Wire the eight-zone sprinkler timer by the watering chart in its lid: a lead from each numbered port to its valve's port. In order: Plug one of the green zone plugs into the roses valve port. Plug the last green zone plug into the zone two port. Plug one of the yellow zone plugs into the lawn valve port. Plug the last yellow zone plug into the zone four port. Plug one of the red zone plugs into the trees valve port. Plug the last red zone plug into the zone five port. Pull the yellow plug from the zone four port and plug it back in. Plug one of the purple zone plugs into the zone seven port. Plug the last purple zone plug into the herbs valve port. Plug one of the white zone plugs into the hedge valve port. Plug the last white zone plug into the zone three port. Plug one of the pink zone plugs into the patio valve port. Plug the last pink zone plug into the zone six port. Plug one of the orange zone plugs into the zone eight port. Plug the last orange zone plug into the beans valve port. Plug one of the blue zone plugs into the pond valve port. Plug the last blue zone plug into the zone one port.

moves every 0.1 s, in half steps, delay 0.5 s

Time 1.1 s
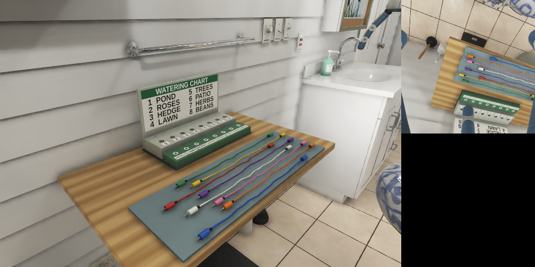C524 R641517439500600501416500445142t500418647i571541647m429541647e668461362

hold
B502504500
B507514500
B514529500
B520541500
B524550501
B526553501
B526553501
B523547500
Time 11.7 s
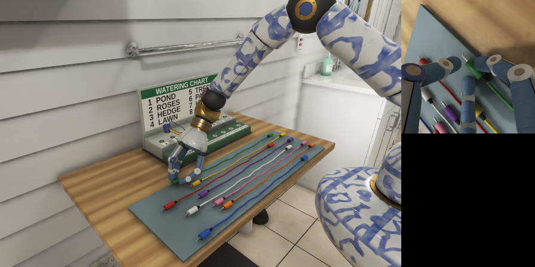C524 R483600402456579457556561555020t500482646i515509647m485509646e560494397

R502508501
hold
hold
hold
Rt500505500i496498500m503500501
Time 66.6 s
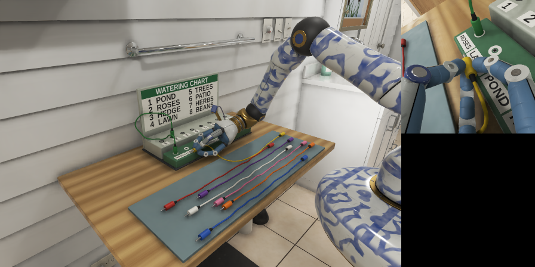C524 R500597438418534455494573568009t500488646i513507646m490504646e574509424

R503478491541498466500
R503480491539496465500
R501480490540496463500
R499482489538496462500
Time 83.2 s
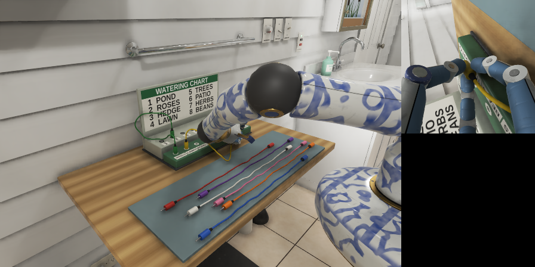C524 R538593471547535581431572508009t500488646i512506646m488506647e535525358

R485392470473498542500
R484392471474498540500
R484392473473498542500
R478396478471500541500
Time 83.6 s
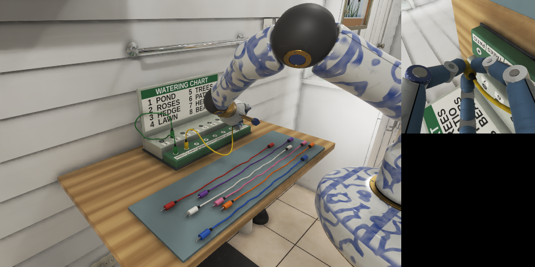C524 R537578466537552577419559499009t500488646i512506646m488506647e543505356

R470408490471500541500
R454424503469500542500
R439442519469500542500
R424460535469500542500
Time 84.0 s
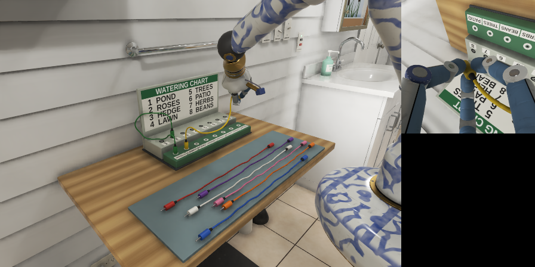C524 R533556459516574566406531489009t500488646i512506646m488506647e567477360

R414476549469500542500
R407488557469498542500
R408506559468500538500e448554590
R411530556467500533500e448568596
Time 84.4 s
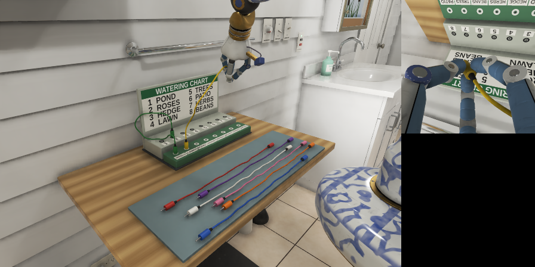C524 R525538457492587548401499485009t500488646i511506646m488506647e585467367

R428560545469500523500e454574590
R455588531473500510500
R478606516479500499500
R489614507484500492500
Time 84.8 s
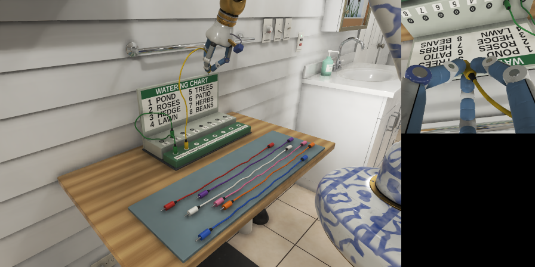C524 R507534466467590528406468489009t500488646i511506646m488506647e579473381

R497612503487500489500
R499604502489500490500
R500594500492500493500
R500582500
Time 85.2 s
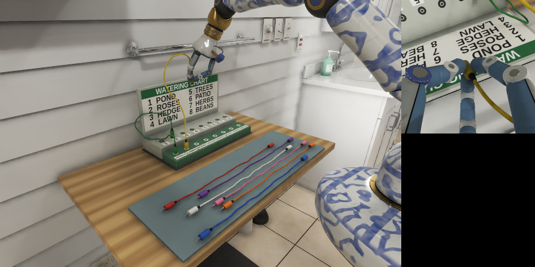C524 R494547473457590510410457497009t500488646i511506646m488506647e569487398

R502558501
R503526499
R501506498
hold
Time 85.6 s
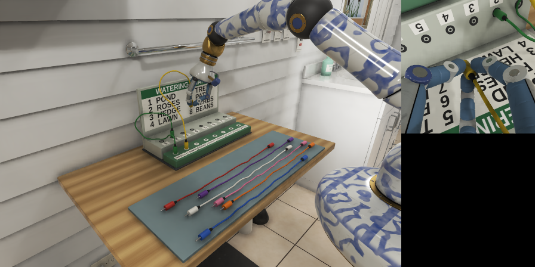C524 R494569473463593501407463501009t500488646i511506646m488506647e563498406

hold
hold
hold
R499510502489500496500
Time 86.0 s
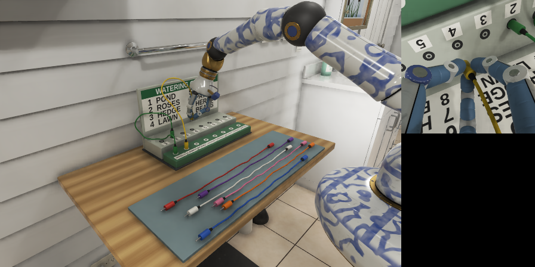C524 R494579473464593501407464501009t500488646i511505646m488506647e562502408

R499520504479500493500
R498528506476500490500
R501526504478500490500
R502520501485500495500
R502516501
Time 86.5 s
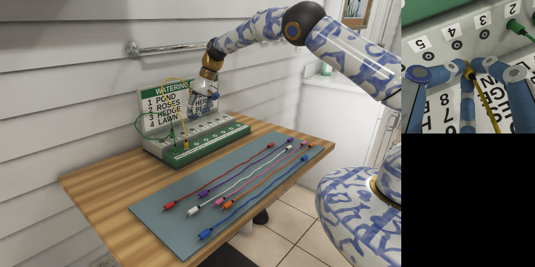C524 R494579473464593500407464501009t500488646i511505646m488506647e562502408

R501512498
R500510500
R500506500
R500502500
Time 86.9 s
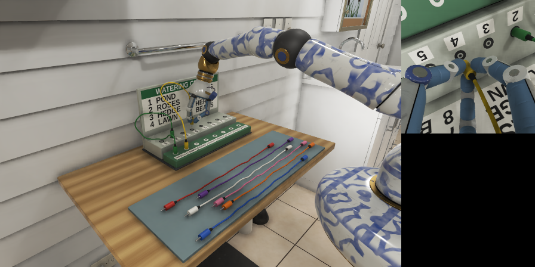C524 R494585474471594485404471507009t500488646i511505646m488506647e560516417

hold
hold
R500508500t500512494i483491490m518491489
R500516500t500519489i475486482m526486481
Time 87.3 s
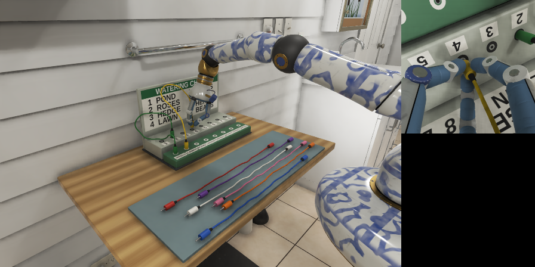C524 R494587473470594484404471507009t500488646i511505646m488506647e561520418

R500520500t500522486i471484478m529484477
R500522500
R500526500m529483477
R499526502t500520488
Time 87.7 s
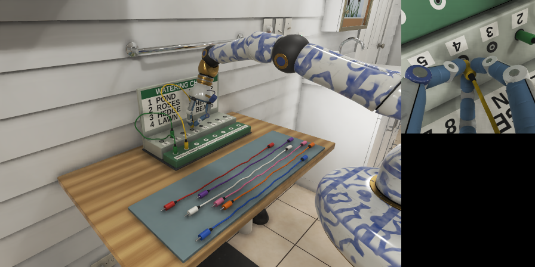C524 R494587473470594484405471507009t500488646i511505646m488506647e561520418

R499522502m528482478
hold
hold
R497506501
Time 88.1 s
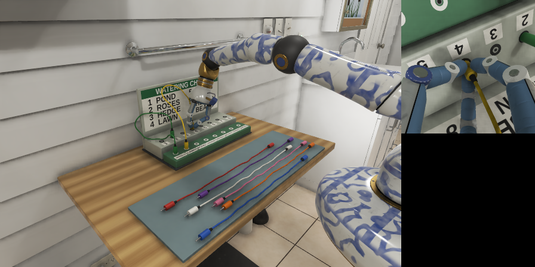C524 R494590473470594484405471507007t500490645i511505646m489507646e560520418

R497496501t500514492i476488485m522486485
R497494501t500505498i491496496m508495496
Rt500500499i500501500m500501500
R500496500t500500499i501501499m500501499
Rt500500499i501502499m499501499
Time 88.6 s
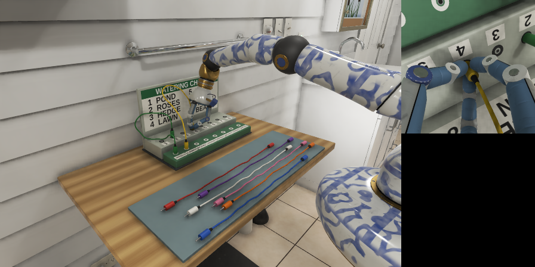C524 R494591473470594484405471507007t500491644i512504646m490508646e560521419

Rt500499499i501501499m499501499
Rt500495500i504504500m495503500
Rt500490501i507506500m493504500
Ri505505501m494503501
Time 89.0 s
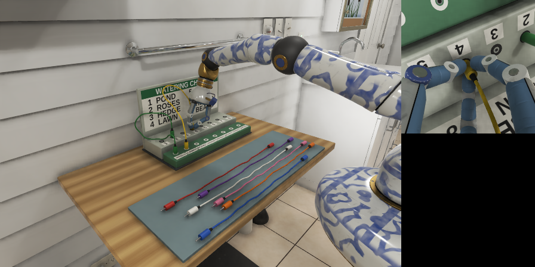C524 R494590473471594484404471507011t500488645i514504647m488508647e560521419

Rt500494501i503503500
Rt500498501m498500500
Ri500501500
hold
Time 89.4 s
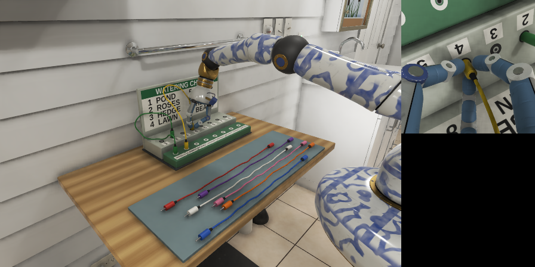C524 R494590473470594484405471507017t500485645i516507646m486510646e560520419

hold
R500480500507474504500t500494500i505503500m495503500
R500458500516450510500t500488500i510506500m490505500
R503444497521444513500t500484500i514508500m486508500e505460485
R504440493525452515500t500488500e508434471
R510434489525468519500e519402456
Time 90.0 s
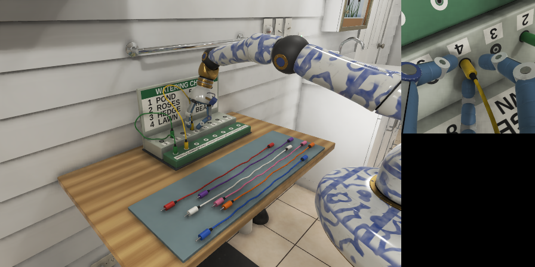C524 R494590473470594484405471507030t500477647i520511646m480512646e560520419

R516426484526482522500
R519422481528488524500
R518424479528490522500
R519424481528490522500
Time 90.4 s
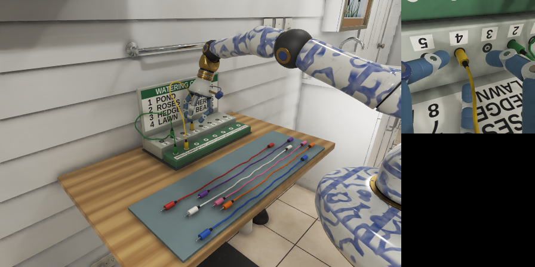C524 R494581473469594485410466474054t500464647i530517647m470518646e561517418

R519424481529492520500
R519424481529492520500
R517424481531492521500
R517426482531492521500
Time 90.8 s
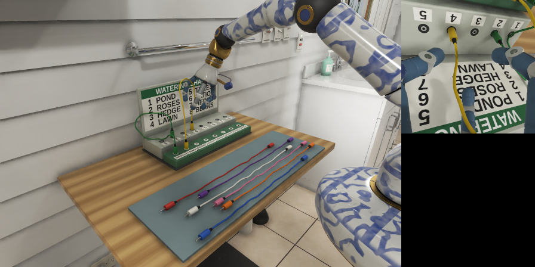C524 R497566471455589498421459454064t500460647i535520647m466520646e568495407

R517426481531492519500
R522426478530492517500
R529428470530492512500t500503500i497499500m502499500
R548448453518496498500t500508500i496503499m507496500
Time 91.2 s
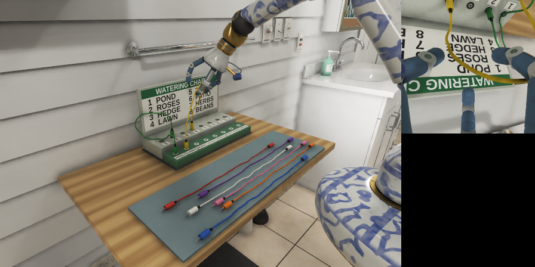C524 R500550467441580513431459441064t500460647i535520647m466520646e580478396

R569470435505500480500t500512500i495508498m510494500
R585498436494504468500t500512500i500514498m510494500
R588526452488504462500t500512500i501514498m510494500
R583552473485506457500t500511500i502512498m510494500
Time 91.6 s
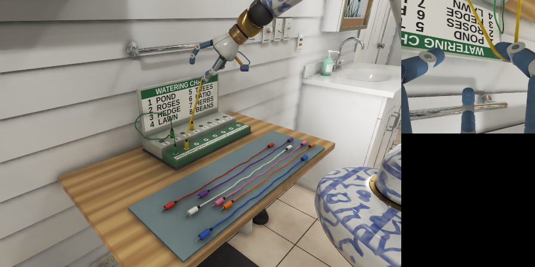C524 R503535463430567526440465428068t500460647i543517648m466520646e593468386

R581564485483506456500t500505500i502508498m505497500
R573580497485508457500t500504500m504497500
R571584503489508458500t500502499i497499500m502499499
R571582501491508459500t500506497i490495500m507496497
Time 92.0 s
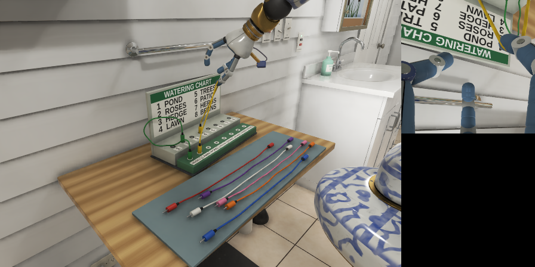C524 R516535454440573533435479427058t500473647i551520649m475515646e603463375

R571582501493506459500t500501500i496498500m502499500
R569582502493508459500t500499501i494497500e453516520
R570580501493508459500i493495500e447518520
R566580499494506462500i490494500
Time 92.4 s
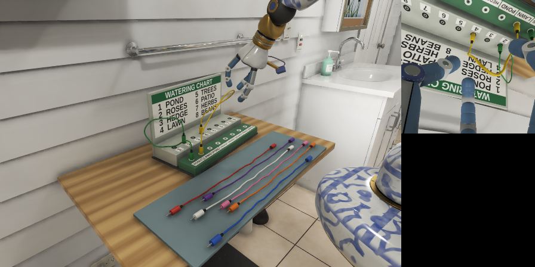C524 R533550451464589528428493431050t500481647i552530647m482510646e603463374

R561580500496506463500i490494499
R542580502497506465500i489494500
R523574501498506470500i489494500
R508548501498504480500i490494500
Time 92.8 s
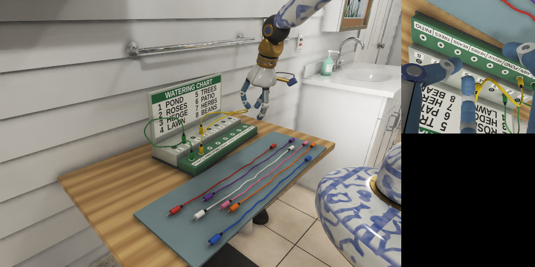C524 R548567451492597525425510435042t500483646i545526647m485509646e596465378

Ri489494500
Ri489494500
Rt500501500i494497500m501499500
Rt500506498i495497497m507496497
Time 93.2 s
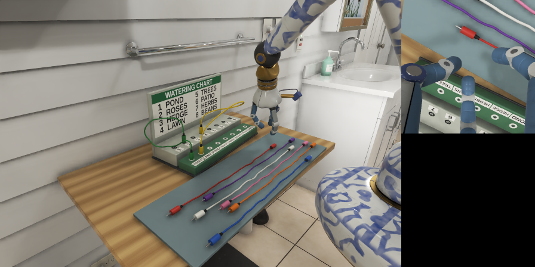C524 R560586451520596521427529438032t500482647i531518647m485509646e580473385

Rt500499500i498499500m499500500
Rt500498500i497498500
R504508501504498495500m496502502
R512522502513494487500
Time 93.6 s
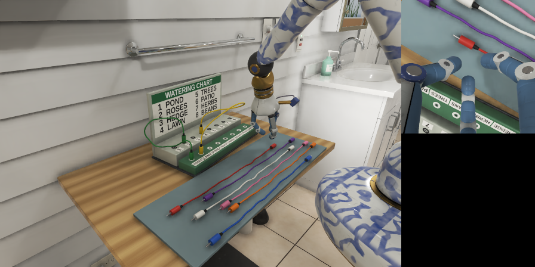C524 R560588451523595521428531438024t500482647i521512647m485509646e577475386

R518532504519490481500
R520534505522490478500
R521534507523490476500
R519534506521490475500
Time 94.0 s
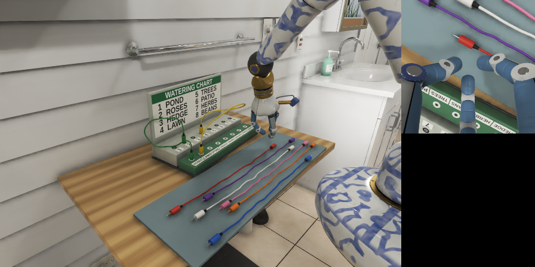C524 R560588451523595521428531438020t500482646i517510646m485508646e577475386

R515532505517492481500
R509530503
R504522501505500498500
R502514501
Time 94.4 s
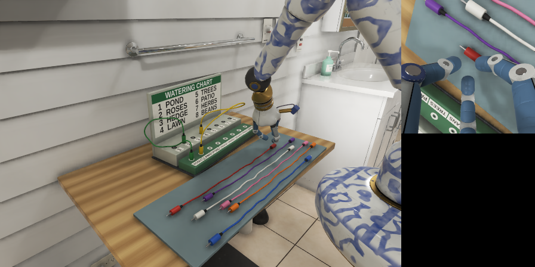C524 R564594453534587535437549439021t500482646i516509646m484509647e569479382

R500508500
hold
hold
Ri499501501m500502500
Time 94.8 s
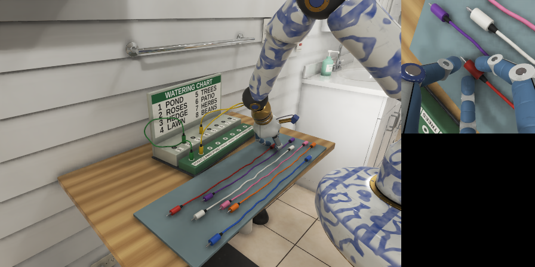C524 R567601454542579544446561442021t500482646i516509646m484509647e558487378

Rm500503500
Rt500504500i496499501m505499500
Rm504499500
Rt500504500i496499500m504499500
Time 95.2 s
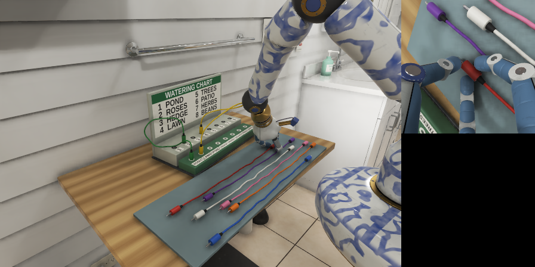C524 R567602454542579545446561443020t500482646i516508646m484507646e556489377

Rt500504500i499501500m500501500
Rt500504500
Rt500504500
Rt500501499i496499499m504499499
Rt500503498i493497497m507497497
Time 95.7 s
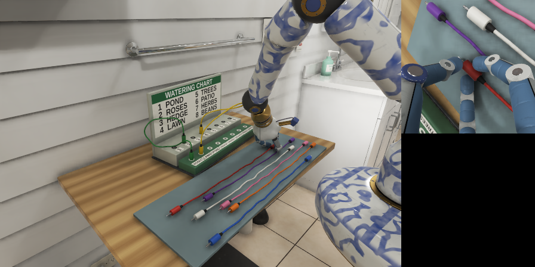C524 R567602454542579545446561443015t500485646i514506647m486507646e556489377

R500484500
R500456500i493497497e523472487
R490436505502500501500i493498497
R473434516506502502500m507498497
R449446531509504503500
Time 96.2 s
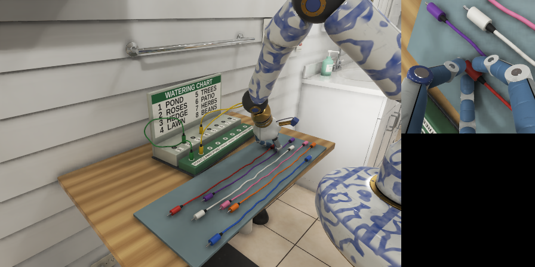C524 R567602454542579545446561443012t500488647i513506647m486507646e556489377

R430464544513504506500
R419478551514504507500m507499497
R415484551516504508500i493499497
R424496548514504507500
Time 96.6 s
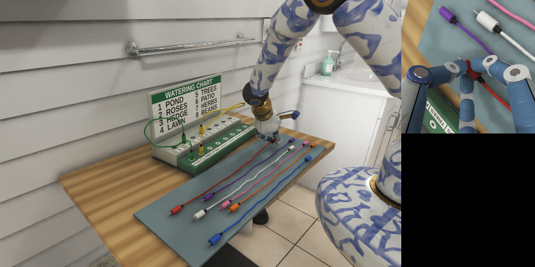C524 R566594454541579545446561443009t500490645i512505646m487506646e560484375

R442518541511504506500
R463526528
R483516513
R497502503501498503500
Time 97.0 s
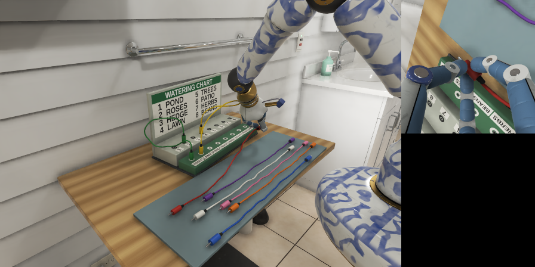C524 R553586462540577550442563449009t500490645i512505646m487506646e559486376

hold
Ri492500497
hold
hold
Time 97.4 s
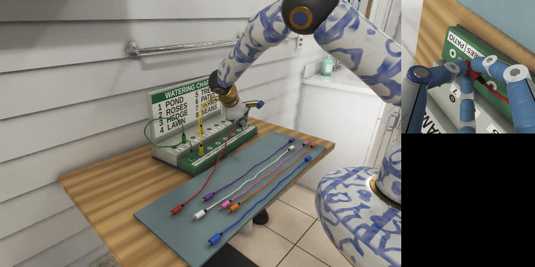C524 R540588471539574555438565456009t500490645i512505646m487506646e552494380

Rt500500501i493499497m507500497
hold
R503502499502500501500
R510506497509498510500t500500499
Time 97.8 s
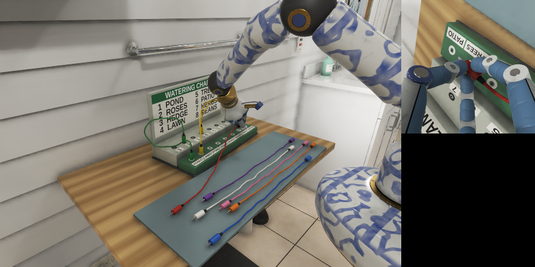C524 R539588471537574555438564456009t500490645i512505646m487506646e552495380

R517512493518496517500
R522514491520494522500e490498444
R522516491520492522500t500501500i494498498m506497498
R524516491521492524500t500501500
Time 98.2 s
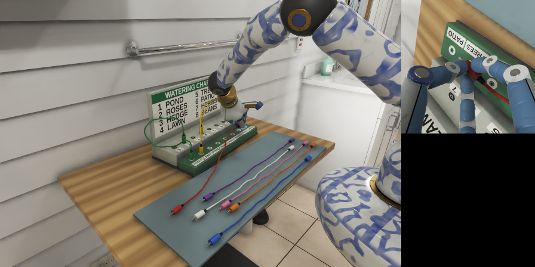C524 R540588471537574555438564456009t500490646i512506646m487506646e552495380

R524516491521494524500
R522516491522494522500i494498497
R520514492521494520500
R511510498513496513500m506499497
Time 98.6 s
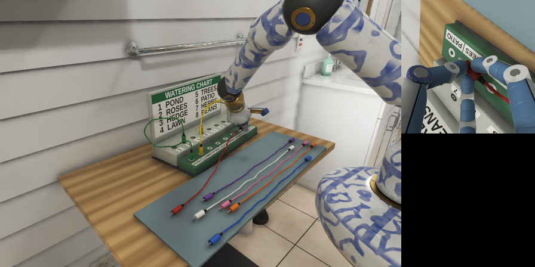C524 R542590471528572563432562460009t500490645i512506646m487507646e551494373

R503508503504498506500
R498508506
R495506502i494499497
hold
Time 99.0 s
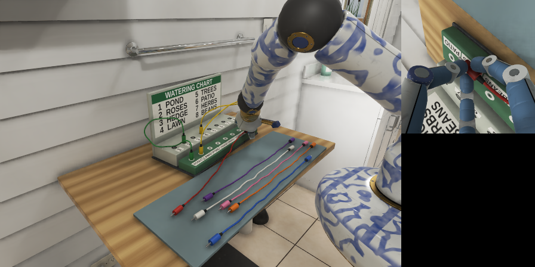C524 R546594469513565575424555465008t500491645i512505647m487505646e545502359

R499502502503502499500i495500498m504499498
R497504501510510491500i498500500m502500500
R492506497517518482500t500499500i501500500m499500500
R489506496522520480500t500498500i501501500m499501500
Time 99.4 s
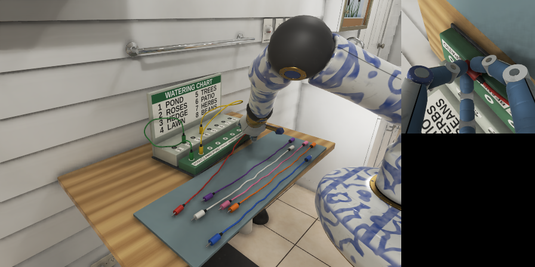C524 R547596469507562579422552466008t500491645i512505646m487505646e541510353

R490508499524522479500t500498500i502502500m498502500
R490508499526522479500i501502500m499502500
R490508499525518481500
R494504498517510489500m501500500
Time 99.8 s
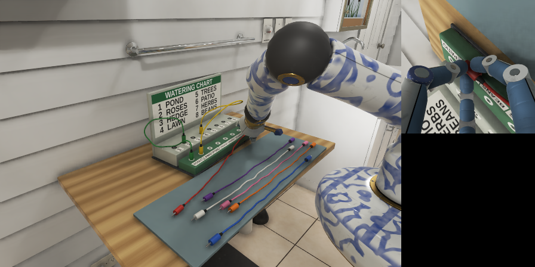C524 R547596469514558581423557472009t500491645i513505646m487505646e538516350

hold
hold
Rm501499500
hold
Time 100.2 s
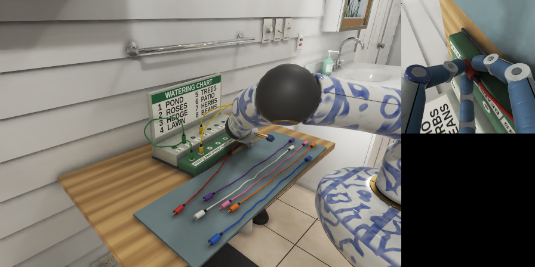C524 R545597469531542585428569492014t500488646i515506646m485506646e535528346

Rt500502499
hold
Rt500499500i495500500m504500500
Rt500498501m505499500
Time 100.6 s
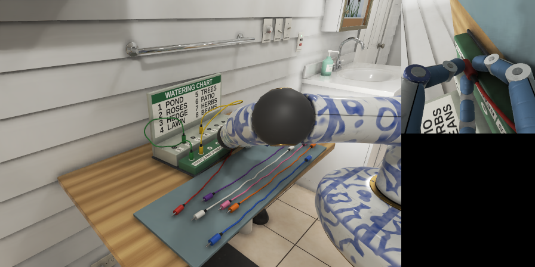C524 R545597469537534586432573500014t500487646i515506646m486506646e535535345

Ri495499500m501501500
Rt500502499i495499497m505499497
Rt500507497i490496494m510496494
Rt500511495i486494491m515493492
R503496499
R509486492t500508496i487494493
R515474488496500505500
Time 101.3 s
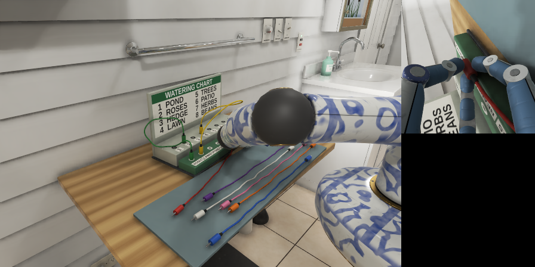C524 R545597469537534586432573500013t500486646i513506647m487506647e535535345

R517466487486500516500
R516466491474500527500m514494492
R513472494466502533500
R511476498462502536500
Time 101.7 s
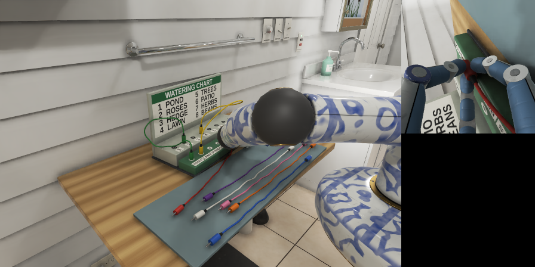C524 R545597469537534586432573500009t500489645i511505646m488506646e535535345

R509478499462502538500
R509478499462502538500
R508480501462504538500
R508480503460504537500
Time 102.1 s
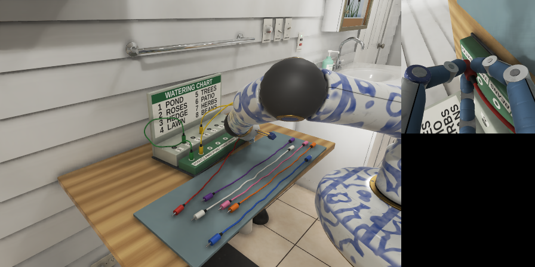C524 R548592466533546583424565493009t500489645i512505646m488506646e538520346

R507482504461504535500
R506482508461504535500
R505486510459504534500
R506490515457506534500
